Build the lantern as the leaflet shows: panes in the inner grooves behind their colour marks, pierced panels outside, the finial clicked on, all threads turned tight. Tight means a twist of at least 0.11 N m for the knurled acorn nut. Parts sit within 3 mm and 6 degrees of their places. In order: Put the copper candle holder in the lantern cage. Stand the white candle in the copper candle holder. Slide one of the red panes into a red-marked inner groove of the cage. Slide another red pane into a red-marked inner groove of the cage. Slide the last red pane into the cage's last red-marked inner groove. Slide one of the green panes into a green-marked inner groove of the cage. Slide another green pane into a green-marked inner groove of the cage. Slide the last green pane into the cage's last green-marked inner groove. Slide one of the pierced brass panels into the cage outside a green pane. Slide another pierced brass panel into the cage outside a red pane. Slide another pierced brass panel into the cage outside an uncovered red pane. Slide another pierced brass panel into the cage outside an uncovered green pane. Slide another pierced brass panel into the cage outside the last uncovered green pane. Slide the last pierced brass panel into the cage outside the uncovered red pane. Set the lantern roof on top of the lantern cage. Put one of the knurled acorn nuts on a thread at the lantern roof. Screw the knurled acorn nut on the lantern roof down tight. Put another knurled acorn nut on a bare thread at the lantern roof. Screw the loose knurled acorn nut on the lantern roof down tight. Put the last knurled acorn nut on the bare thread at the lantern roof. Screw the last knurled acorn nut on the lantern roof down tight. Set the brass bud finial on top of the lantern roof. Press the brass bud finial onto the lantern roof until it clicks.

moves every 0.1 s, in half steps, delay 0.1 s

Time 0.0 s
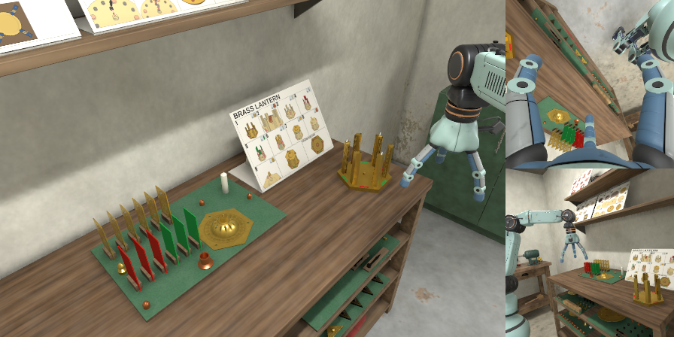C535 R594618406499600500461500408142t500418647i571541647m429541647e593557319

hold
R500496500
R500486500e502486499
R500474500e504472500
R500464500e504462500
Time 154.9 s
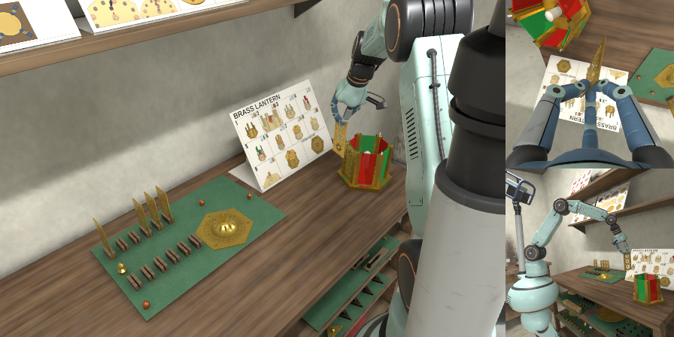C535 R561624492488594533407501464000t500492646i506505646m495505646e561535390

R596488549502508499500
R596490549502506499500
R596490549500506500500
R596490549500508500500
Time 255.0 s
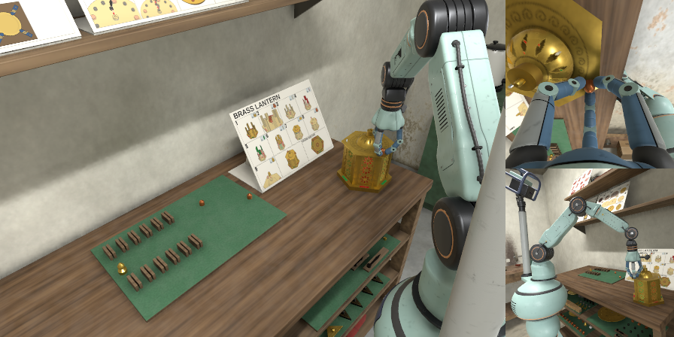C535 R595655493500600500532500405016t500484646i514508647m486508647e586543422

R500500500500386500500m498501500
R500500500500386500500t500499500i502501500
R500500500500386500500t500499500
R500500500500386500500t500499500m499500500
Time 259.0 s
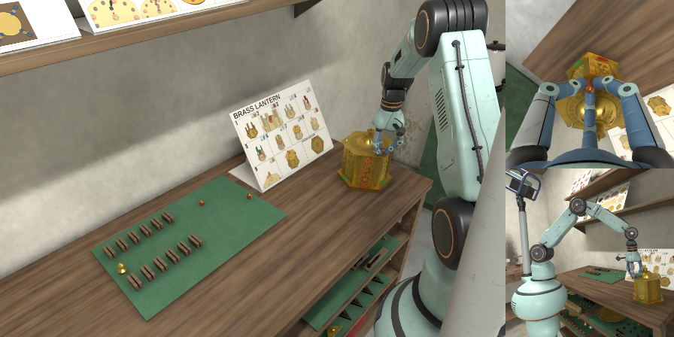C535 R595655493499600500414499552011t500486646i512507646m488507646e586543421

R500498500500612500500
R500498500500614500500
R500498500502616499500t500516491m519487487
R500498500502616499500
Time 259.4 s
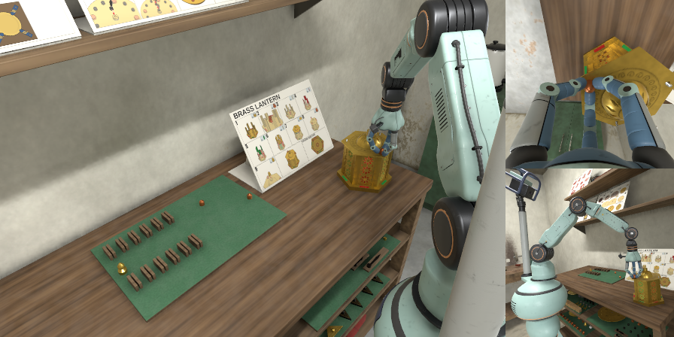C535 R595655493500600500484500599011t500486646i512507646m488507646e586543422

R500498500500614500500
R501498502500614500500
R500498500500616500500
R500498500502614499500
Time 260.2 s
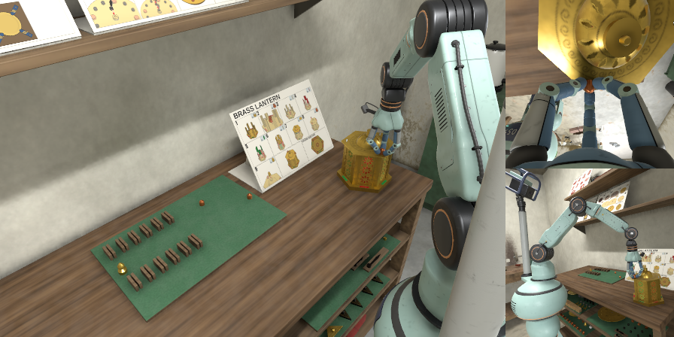C535 R595655493501600500600499499011t500486646i512507646m488507646e586543422

R500498500502614499500
R500498500502616499500
R500498500500614500500
R500498500500606500500t500512494i485492491m515490491
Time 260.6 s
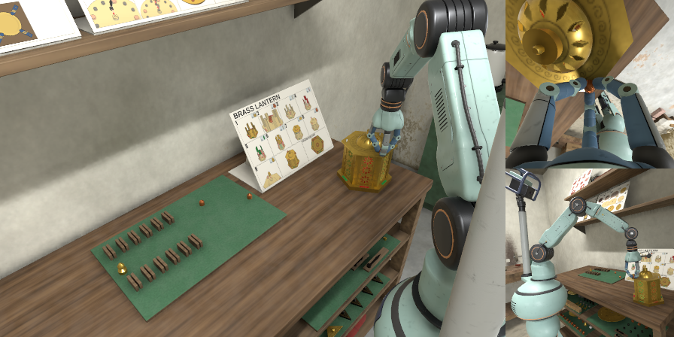C535 R595655493500600500563500423011t500486646i512507646m488507646e586543421

R500498500500566500500t500504498i495497497m505496497
R498498501502514499500t500499500i501500500m499500500
R498498501502456499500t500497500i503501500m497501500
R500498500500408500500t500496500i503501500m497502500
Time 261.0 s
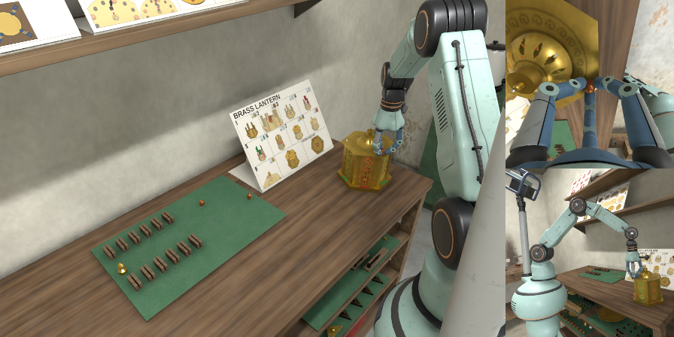C535 R595655493500600500520500402014t500485646i513508646m487508647e586543421

R500500500498388501500
R500500500498386501500t500499500i501501500
R500500500500386500500t500499500i501501500m499501500
R500500500500386500500i501501500
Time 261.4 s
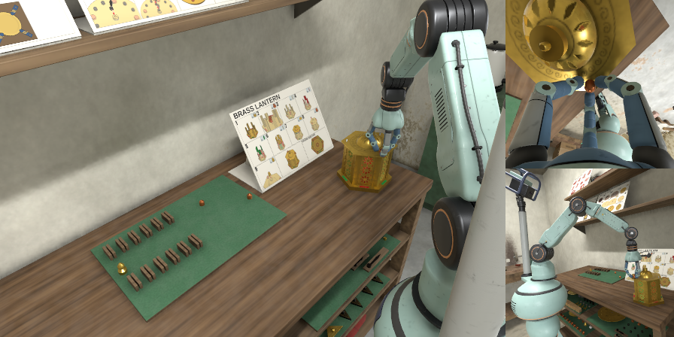C535 R595654493500600500582500443020t500481646i516509646m484509647e586543421

R500500500500386500500i501501500
R500500500500384500500m499500500
R502500499500384500500t500499500
R500500500500388500500i501500500
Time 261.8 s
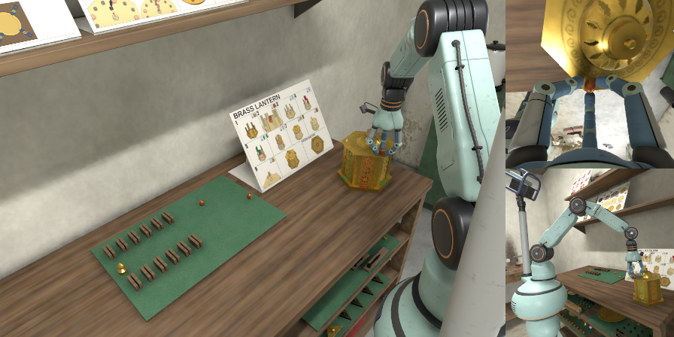C535 R595654493500600500593500537022t500481646i517510646m483510647e586543421

R500500500498386501500
R500500500497386499500
R500502500500386500500
R500500500500386500500
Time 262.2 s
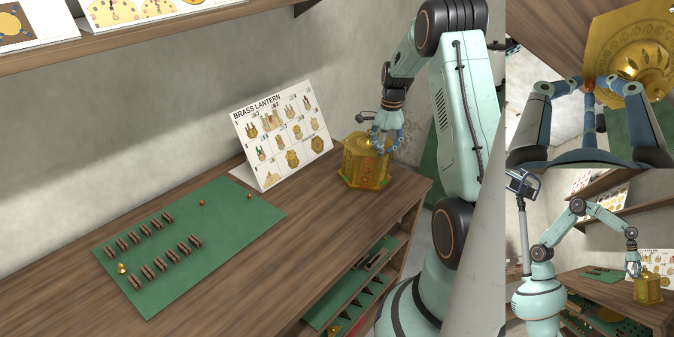C535 R595654493500600500542500591023t500480646i517510646m483510647e586543421

R500500500500386500500
R498500501500386500500
R500500500499386498500
R500500500499386498500
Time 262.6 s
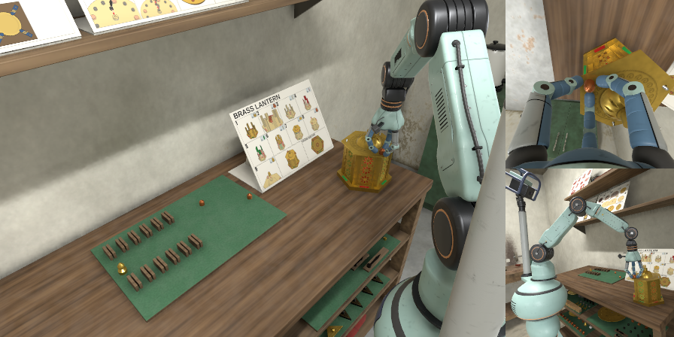C535 R595655493500600500457500591023t500480646i517510646m483510647e586543421

R500500500498386501500
R500500500498386501500
R500500500500384500500
R500500500500386500500
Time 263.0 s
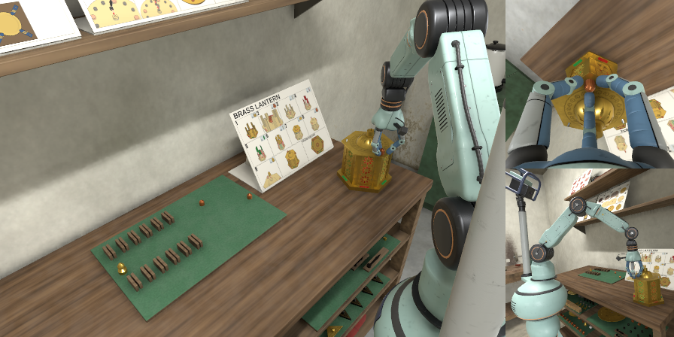C535 R595655493500600500403500526023t500480646i517510646m483509646e586543422

R500500500499386498500
R500500500499384498500t500504500i496498500m504498500
R500500500500386500500
R500500500500394500500t500504500i496498500m504498500
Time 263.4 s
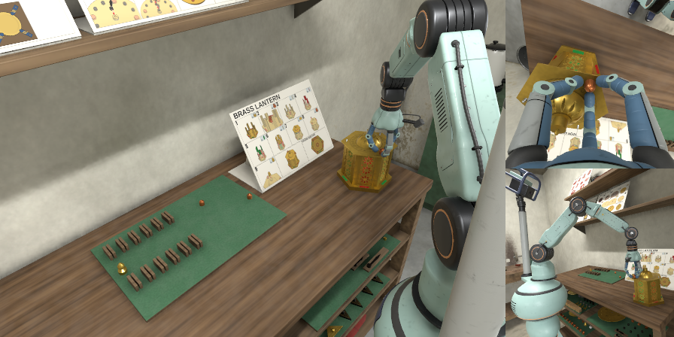C535 R595655493501600500418500443022t500481646i517510646m483509647e586543421

R500500500500434500500t500504500i496498500m505498500
R500500500500476500500t500504501i500499500m501500500
Rt500502499i496497498m504498498
Rt500508496i488492493m512493493
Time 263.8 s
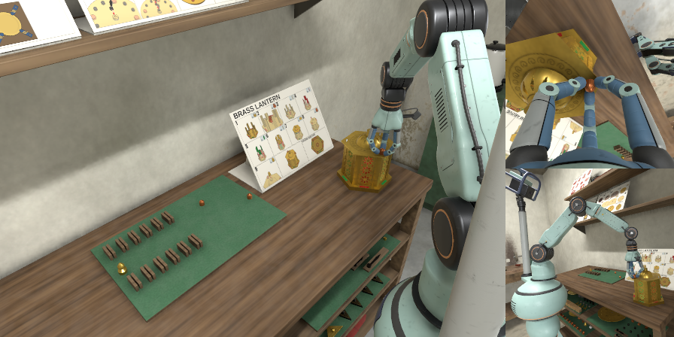C535 R595654493500600500457500410015t500485647i514509647m486507647e586543421

Rt500513492i481488488m520489487
Rt500515491i479488486m522488485
R500500500500508500500m521489486
R500498500500550500500
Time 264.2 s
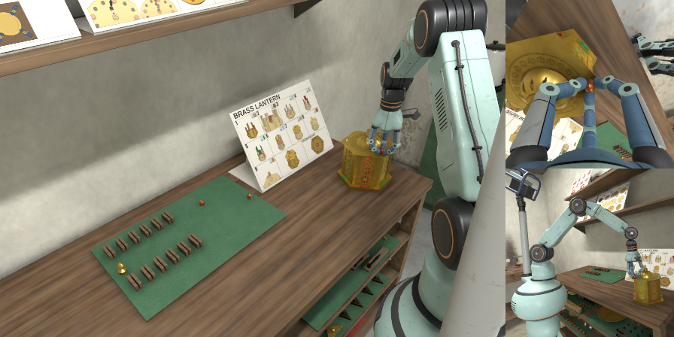C535 R595655493500600500457500410012t500486646i512507646m488506646e586543421

R500498500500592500500
R500498500500610500500i480489487
R500498500500614500500
R500498500500614500500
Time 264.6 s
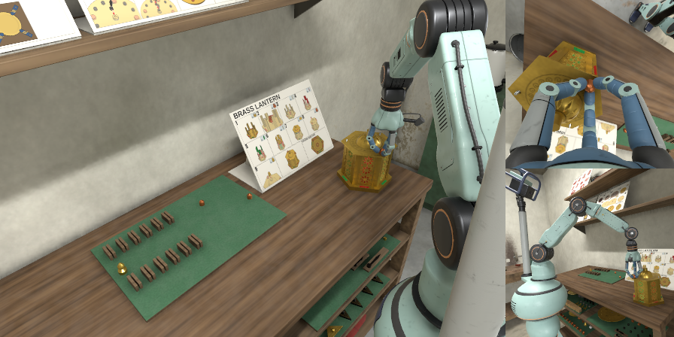C535 R595655493500600500414500448011t500486645i512507646m488506646e586543422

R500498500502614499500
R499498498502614499500
R499498498500616500500
R500498500500616500500
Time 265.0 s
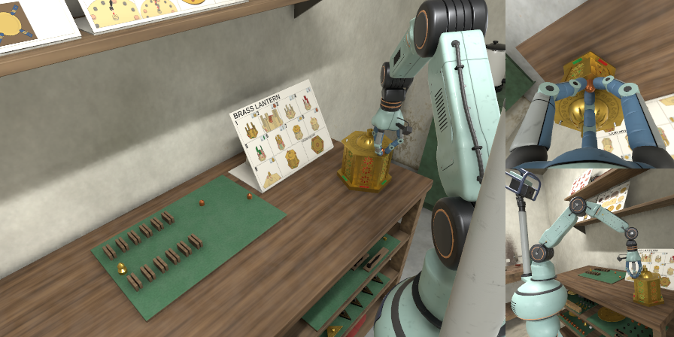C535 R595655493500600500405500531011t500486645i512507646m488506646e586543421

R500498500500616500500
R499498498503614501500
R500498500502614499500
R500498500500614500500
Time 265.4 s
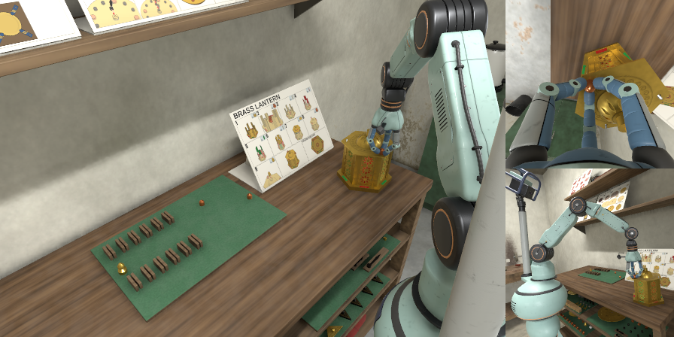C535 R595655493500600500464500593011t500486645i512507646m488506646e586543421

R498498501500614500500
R500498500500614500500
R500498500503614501500
R498498501502616499500
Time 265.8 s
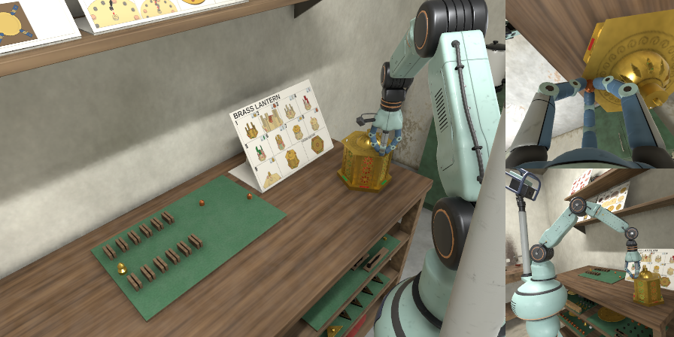C535 R595655493500600500547500588011t500486645i512507646m488506646e586543422

R498498501500616500500
R500498500500616500500
R500498500502614499500
R500498500502614499500
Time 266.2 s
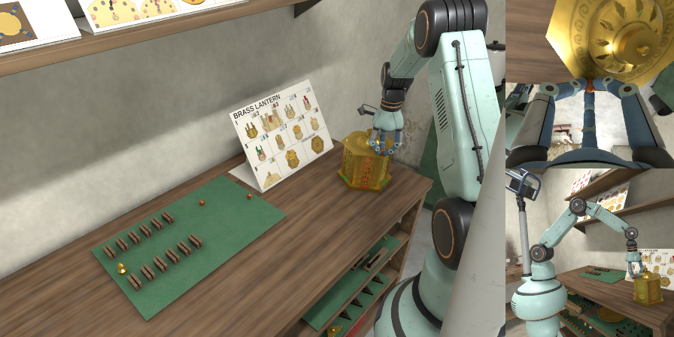C535 R595655493500600500598500520011t500486645i512507646m488506646e586543422

R500498500500614500500
R500498500500614500500
R500498500502616499500
R500498500502616499500
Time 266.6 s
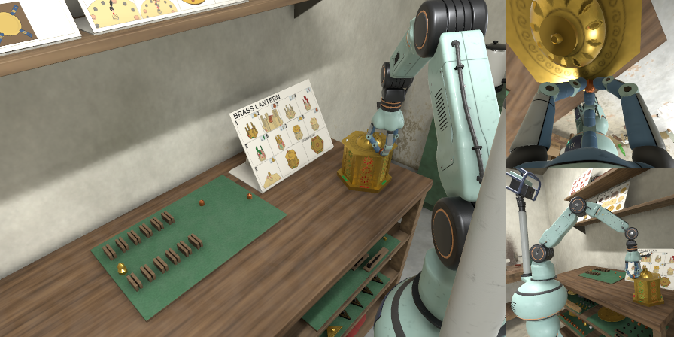C535 R595655493500600500579500439011t500486645i512507646m488506646e586543422

R500498500500606500500t500511494i485492491m516491491
R500498500500566500500t500504498i495497497m506497497
R500498500500514500500t500499500i501500500m499501500
R500498500500456500500t500497500i503501500m497502500
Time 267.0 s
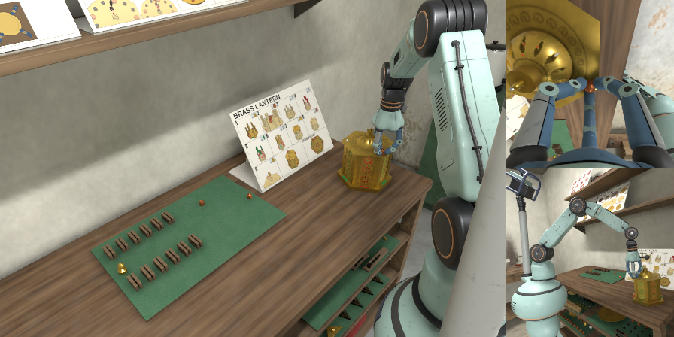C535 R595655493500600500519500402012t500486645i512508646m487507646e586543422

R500498500500410500500t500497500i502501500
R500500500500388500500
R500500500498386501500t500499500
R500500500498384501500t500499500i501501500m499501500
